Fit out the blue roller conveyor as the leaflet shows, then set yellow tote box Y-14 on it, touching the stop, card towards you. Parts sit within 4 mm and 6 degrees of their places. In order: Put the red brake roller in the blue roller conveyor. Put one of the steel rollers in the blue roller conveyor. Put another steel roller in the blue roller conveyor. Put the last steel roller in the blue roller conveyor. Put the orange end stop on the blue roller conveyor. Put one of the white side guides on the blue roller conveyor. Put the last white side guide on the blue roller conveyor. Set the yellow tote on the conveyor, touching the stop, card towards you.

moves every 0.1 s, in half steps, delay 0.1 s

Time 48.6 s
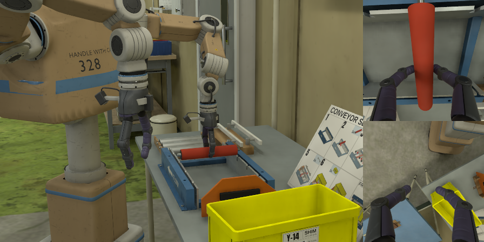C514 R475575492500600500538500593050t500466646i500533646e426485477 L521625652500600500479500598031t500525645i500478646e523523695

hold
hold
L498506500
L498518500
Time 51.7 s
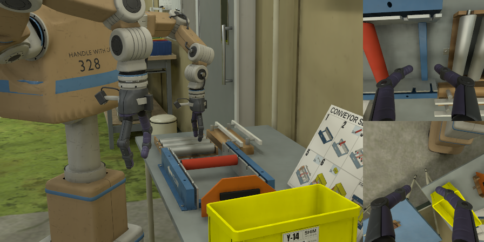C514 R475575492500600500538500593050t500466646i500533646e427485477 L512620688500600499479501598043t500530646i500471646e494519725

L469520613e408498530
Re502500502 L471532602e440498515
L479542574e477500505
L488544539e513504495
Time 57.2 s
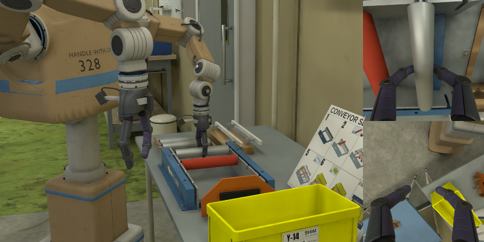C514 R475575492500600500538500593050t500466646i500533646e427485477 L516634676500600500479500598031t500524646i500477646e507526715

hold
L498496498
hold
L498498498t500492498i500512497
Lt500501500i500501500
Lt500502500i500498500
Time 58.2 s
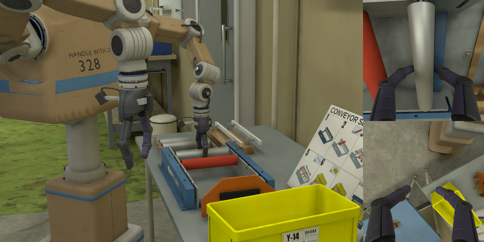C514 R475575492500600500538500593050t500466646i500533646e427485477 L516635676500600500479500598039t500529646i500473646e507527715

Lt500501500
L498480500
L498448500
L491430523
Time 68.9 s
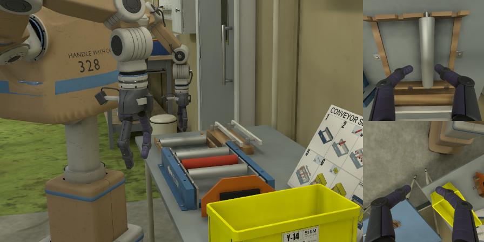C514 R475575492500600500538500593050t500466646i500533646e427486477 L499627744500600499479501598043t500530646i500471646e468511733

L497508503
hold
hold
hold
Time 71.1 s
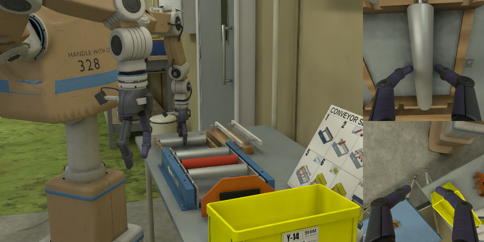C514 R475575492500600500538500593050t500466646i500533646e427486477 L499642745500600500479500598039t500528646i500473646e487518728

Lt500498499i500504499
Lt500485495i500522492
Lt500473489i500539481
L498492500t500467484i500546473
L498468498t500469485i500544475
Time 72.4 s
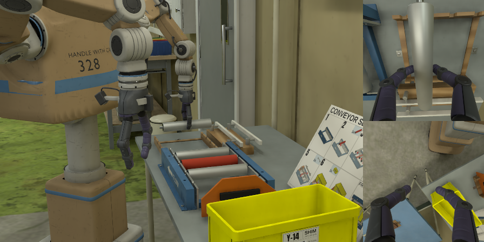C514 R475575492500600500538500593050t500466646i500533646e427486477 L504619723500600501479499598031t500524645i500477646e474503731

L526496376
L526496374
L526496376
L527496371t500476491i500535484
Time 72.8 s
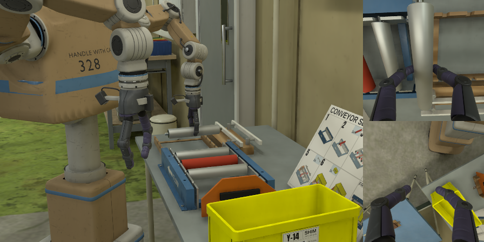C514 R475575492500600500538500593050t500466646i500533646e427486477 L511619692500600501479500598031t500524645i500477646e492515726

L526496376
L526496374t500477491i500534485e598558415
L526496376i500533485e595546402
L528494373t500478492i500532486e591530390
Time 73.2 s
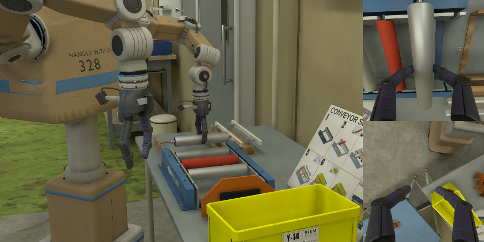C514 R476575492500600500538500593050t500466646i500533646e427486477 L517619669500600500479500598031t500524645i500476646e507525715

L523494372t500479492i500531487e584510377
L524494376e573486374
L524494376t500480492i500530487e560474368
L526494376e543480368
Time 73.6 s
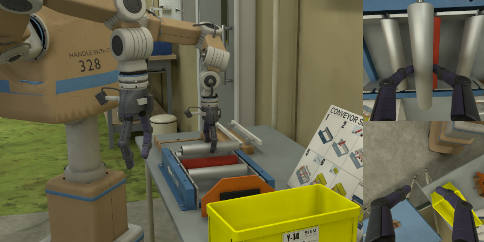C514 R476575492500600500538500593050t500466646i500533646e427486477 L523619642500600500479499598031t500524645i500476646e525528690

L527496378e524494376
L525500378e511504379
L522508385e499510384
L516520415e492518414
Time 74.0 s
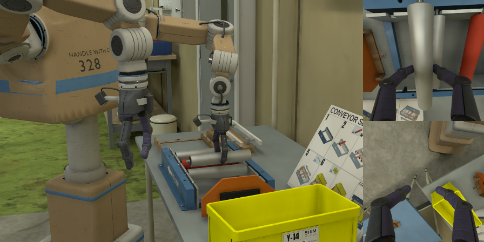C514 R475575491500600500538500593050t500466646i500533646e426485477 L530620616500600501478499598031t500524645i500476646e531526662

L509526449e490520445
L504518479e494512471
hold
hold
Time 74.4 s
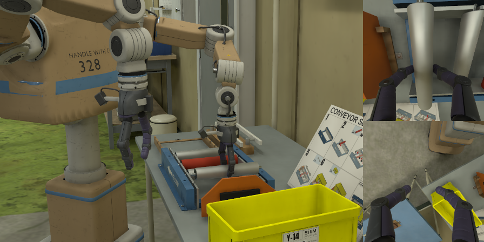C514 R475575491500600500538500593050t500466646i500533646e426486477 L533625602500600501479499598031t500524645i500476646e530529649

hold
L498496502
hold
L497496503
L497496505
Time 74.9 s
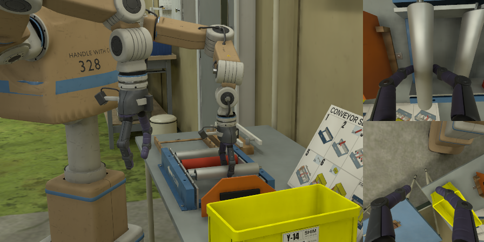C514 R475575491500600500538500593050t500466646i500533646e426486477 L533625602500600500479500598031t500524645i500476646e530529649

hold
hold
hold
L497506503
L497518505
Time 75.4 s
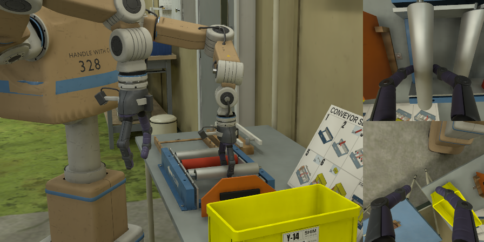C514 R475575491500600500538500593050t500466646i500533646e426486477 L533625603500600500479500598031t500524645i500476646e530529649

L497524503
L498526502
L498526502
L496522501
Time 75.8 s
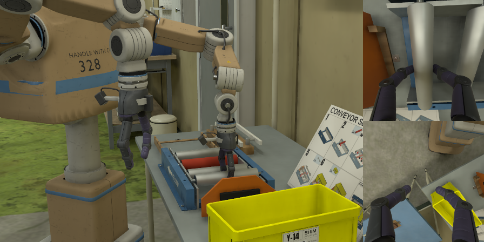C514 R475575491500600500538500593050t500466646i500533646e426486477 L532631603500600501479499598031t500524645i500476646e529533648

L497512503
hold
hold
L500498502t500484495i500524492
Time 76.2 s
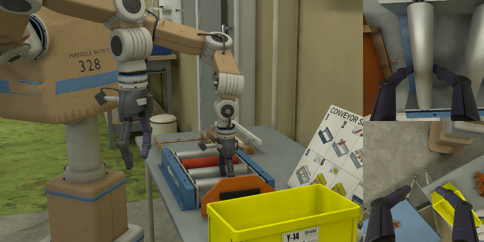C514 R475575491500600500538500593050t500466646i500533646e426486477 L532634603500600500479500598031t500524645i500476646e528535648

Lt500495499i500508498
Lt500501500i500499500
Lt500503500i500497500
Lt500504500i500496500
hold
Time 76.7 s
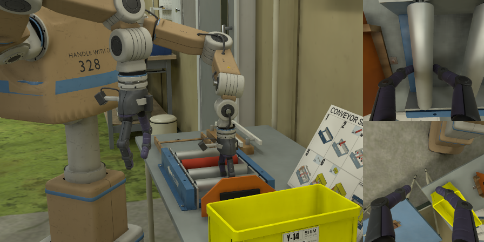C514 R475575491500600500538500593050t500466646i500533646e426486477 L532635603500600500479500598037t500527646i500474646e528535648

hold
Lt500501500
L497492503t500501500i500499500
L497468503
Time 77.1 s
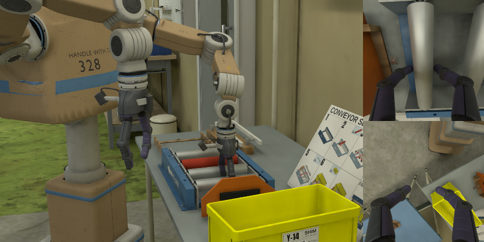C514 R475575491500600500538500593050t500466646i500533646e426486477 L532635603500600500479500598041t500529646i500471646e528535648

L498442500t500501500
L498432500
L498438502
L498462502
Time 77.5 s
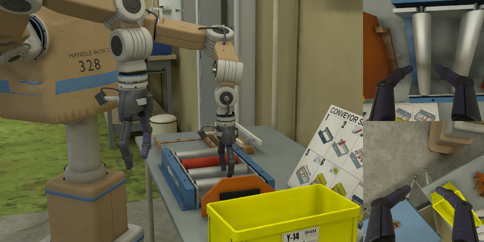C514 R475575491500600500538500593050t500466646i500533646e426486477 L532622603501600500479500598043t500530646i500471646e530528651

hold
hold
hold
L501482485t500489500i500511500
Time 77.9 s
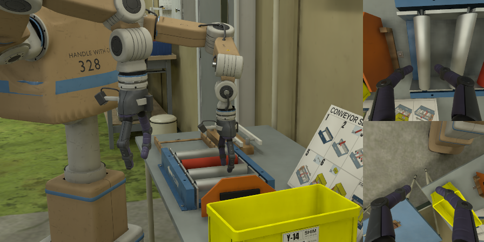C514 R475575491500600500538500593050t500466646i500533646e426486477 L532620603500600500479500598043t500530646i500471646e530527651

L505466464e497466458
L510454441t500495500i500504500e490452437
L514454423t500492498i500514496e480450416
L517468410t500497500i500503500e467472403
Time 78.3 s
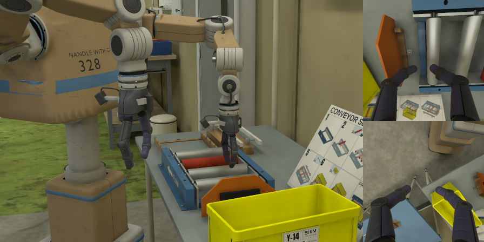C514 R475575491500600500538500593050t500466646i500533646e426485477 L535613591500600500479500598024t500520645i500480646e529519638

L519482410t500488496i500518494e456494399
L515494429t500501501i500498501
L509500449i500496502
L503502475
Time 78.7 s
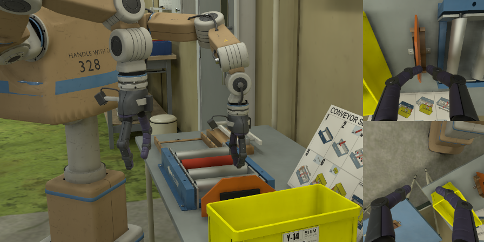C514 R475575491500600500538500593050t500466646i500533646e426486477 L539611575500600501479499598013t500516645i500487645e520519620

L501498494
hold
hold
hold
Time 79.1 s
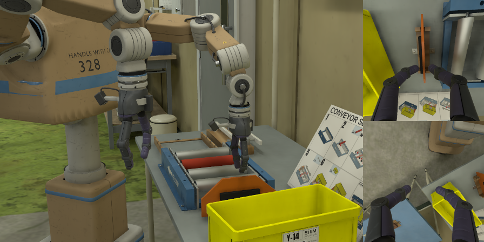C514 R475575491500600500538500593050t500466646i500533646e426486477 L539611573500600500479500598019t500518646i500483647e519519619

hold
hold
L495496507
hold
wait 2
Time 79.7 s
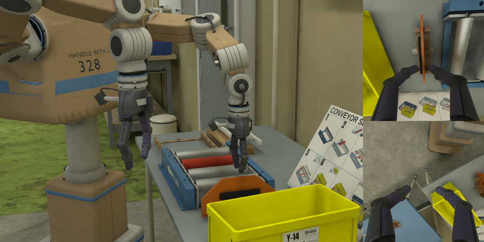C514 R475575491500600500538500593050t500466646i500533646e426486477 L539611574500600500479500598019t500518646i500483647e519519619

L499524504
L499550504
L497558505
L497550503
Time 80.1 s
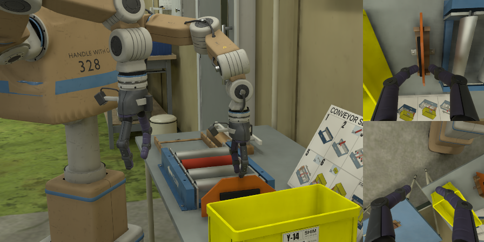C514 R475575491500600500538500593050t500466646i500533646e426486477 L539618574500600501479499598019t500518646i500483647e517525617

L498528502
hold
hold
hold
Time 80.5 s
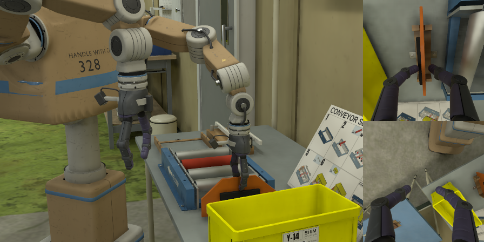C514 R475575491500600500538500593050t500466646i500533646e426486477 L539624573500600501479499598019t500518646i500483647e515528616

Lt500496500i500505500
hold
Lt500496500i500505500
Lt500496500i500506500
Lt500496500i500505500
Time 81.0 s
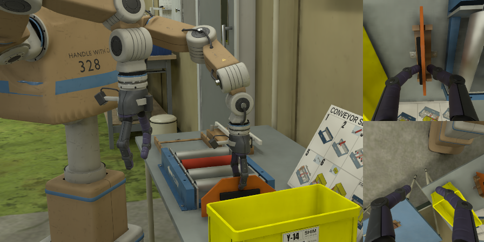C514 R475575491500600500538500593050t500466646i500533646e426486477 L539624573500600500479500598011t500514646i500487647e515528616

Lt500496500i500506500
Lt500496500i500506499
Lt500494497i500510495
Lt500482490i500527483
Lt500471481i500541468
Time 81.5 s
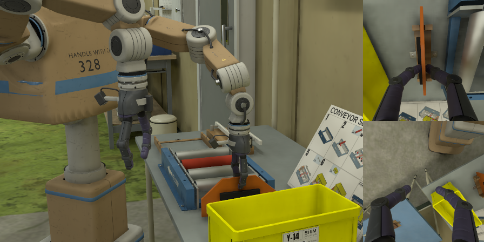C514 R475575491500600500538500593050t500466646i500533646e426486477 L539624573500600500479500598002t500510646i500492647e515528616

Lt500469479i500543465
hold
L497478507t500470480
L497450507
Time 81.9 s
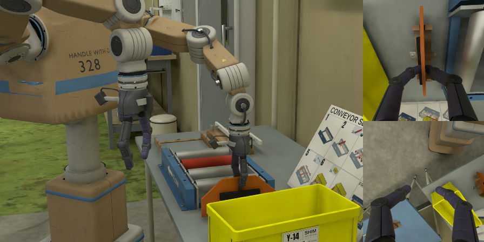C514 R475575491500600500538500593050t500466646i500533646e426486477 L539624573500600500479500598000t500508645i500493646e515528616

L496420517
L492398537
L490406568e548424578
L486440603e546438600
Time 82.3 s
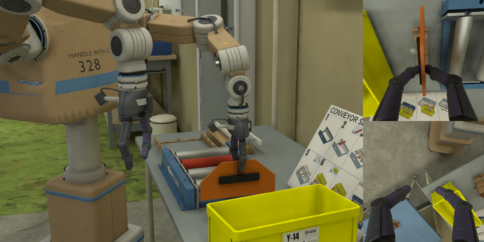C514 R475575491500600500538500593050t500466646i500533646e426486477 L538609576501600500479500598000t500508645i500493646e522518624

L482472625e541466616
L482486633e530484618
L481496631e520496619
L482496633e507500617
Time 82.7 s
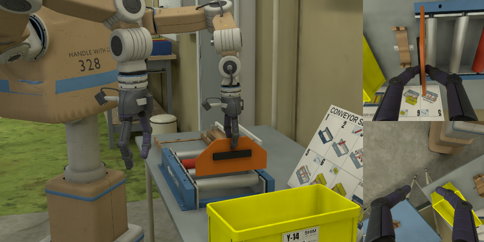C514 R475575492500600500538500593050t500466646i500533646e426486477 L535602600501600500479501598000t500508645i500493646e531509649

L481498631e497496619
L479498631
L479494631
L479498629
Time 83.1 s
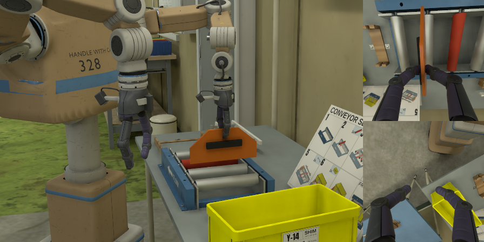C514 R475575491500600500538500593050t500466646i500533646e426485477 L532601628501600499479501598000t500508644i500493646e530508676

L475498628
L470498627
L465498622
L459498623
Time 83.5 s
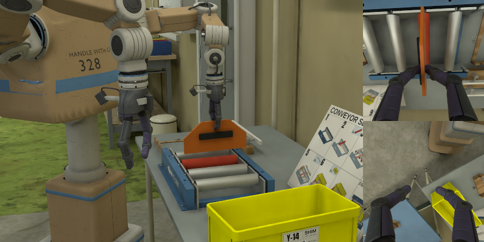C514 R475575492500600500538500593050t500466646i500533646e426485477 L526602658501600499479501598000t500508644i500493646e514512709

L454498618
L449500613
L452506598
L464516571e430506534
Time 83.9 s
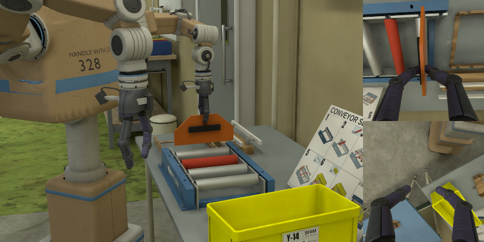C514 R475575492500600500538500593050t500466646i500533646e427486477 L518603681500600499479501598000t500508644i500493646e494517725

L482514541e468492513
L491504516
hold
hold
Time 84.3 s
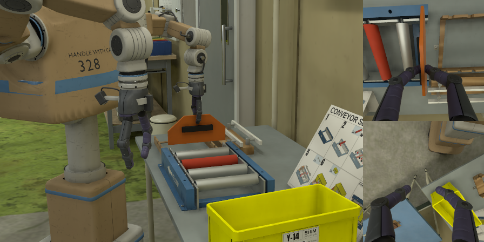C514 R475575492500600500538500593050t500466646i500533646e427486477 L513606691500600500479500598000t500508644i500493646e483518730

hold
L498496500
hold
L500498498493500497500
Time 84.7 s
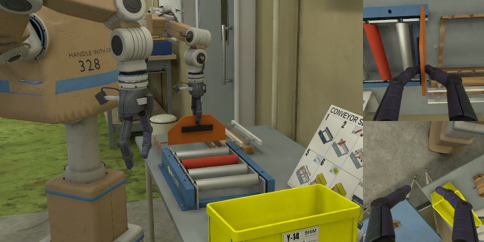C514 R475575492500600500538500593050t500466646i500533646e427486477 L513606691500600500479500598000t500508644i500493646e483518730

L500502498485500497500e472492510
L500506498
L498508500
L498512498
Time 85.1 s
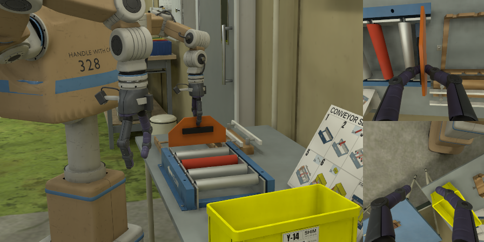C514 R475575492500600500538500593050t500466646i500533646e427486477 L513608691501600494479506598000t500508644i500493646e479517731

L498518498
L498524498
L496528501
L496526501
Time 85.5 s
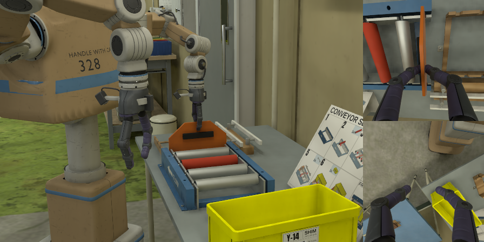C514 R475575492500600500538500593050t500466646i500533646e427486477 L513613691501600494479506597000t500508644i500493646e481517731

L496522501
L498512498
L498500498
Lt500471482i500543465
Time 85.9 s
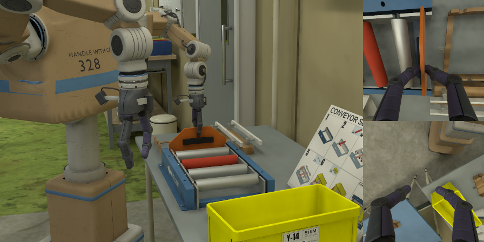C514 R475575492500600500538500593050t500466646i500533646e427486477 L513618691501600494479506597000t500508644i500493646e483518730

hold
L498498500t500478487i500535476
Lt500492496i500514494
Lt500501500i500499500
Lt500503500i500497500
Lt500504500i500495500
Lt500511501i500488500
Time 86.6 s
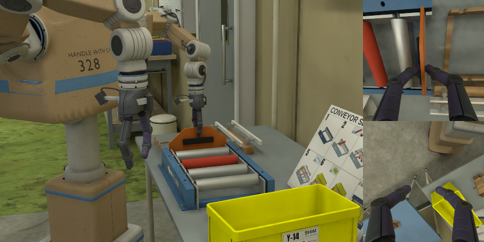C514 R475575492500600500538500593050t500466646i500533646e427486477 L513618691501600494479507597005t500511645i500490646e483518730

Lt500510501
Lt500506501i500493500
hold
hold
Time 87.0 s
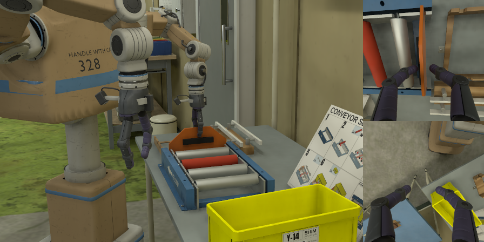C514 R475575492500600500538500593050t500466646i500533646e427486477 L513618691501600494479507597024t500521646i500480646e483518730

L498492498
L498468498
L498442498
L496432499
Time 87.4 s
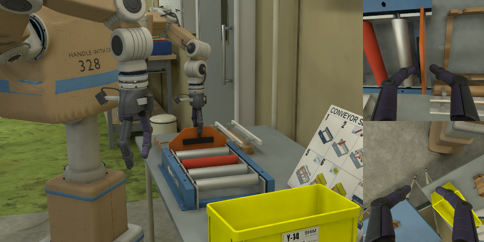C514 R475575492500600500538500593050t500466646i500533646e427486477 L513615691501600494479507597024t500520646i500480646e482517730

L496436499
L498460500
hold
hold
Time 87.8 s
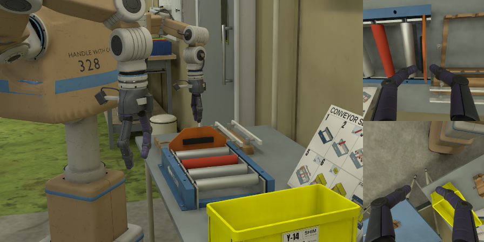C514 R475575492500600500538500593050t500466646i500533646e427486477 L513604691502600493479507597024t500520646i500480646e478516731

hold
hold
hold
L497496497
L497496495
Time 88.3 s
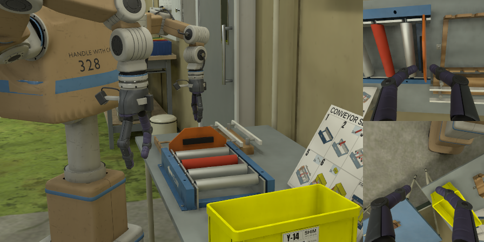C514 R475575492500600500538500593050t500466646i500533646e427486477 L513604691501600494479507597024t500520646i500480646e478516731

L497496495
hold
L498498498
hold
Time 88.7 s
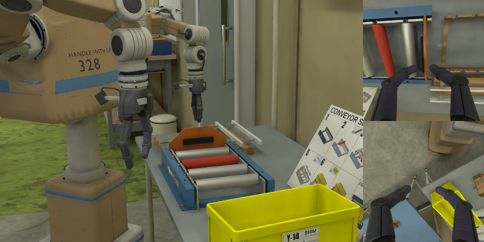C514 R475575492500600500538500593050t500466646i500533646e427486477 L513604690501600494479506597024t500520646i500480646e479516731

hold
B498506499
B495514499
B491523499
B487532499
